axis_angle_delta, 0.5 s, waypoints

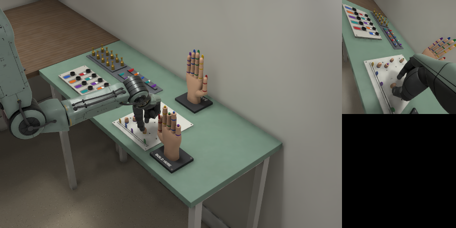R 514 153 45, 0 0 -100, 66 75 0, 14, tips 19 33 148, 20 80 150, 8 52 89, -13 48 80. Base. Camera 74 -1067 1066, 32 73 -60, 91 -41 0

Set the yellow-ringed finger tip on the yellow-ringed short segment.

position: 0.0 -0.1 -2.5; rotation: -0.15 -0.74 -0.65 0.8; gripper: 1.4; thumb: 0.0 0.0 0.0; index: 0.0 -0.1 0.0; middle: 0.0 0.0 0.0; ring: 0.0 0.0 0.0
base: 0.0 0.0 0.0
